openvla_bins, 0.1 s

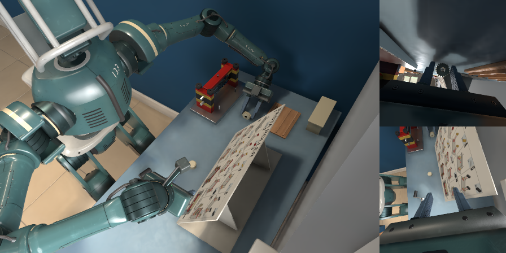R -22 155 728, 33 8 94, 84 43 -33, 50. L 239 -54 1191, -40 90 14, 82 42 -39, 38. Base. Camera 950, -7 -60 -80

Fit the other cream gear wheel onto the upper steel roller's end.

128 128 128 128 128 128 117 128 128 128 129 128 128 105 128 128 128
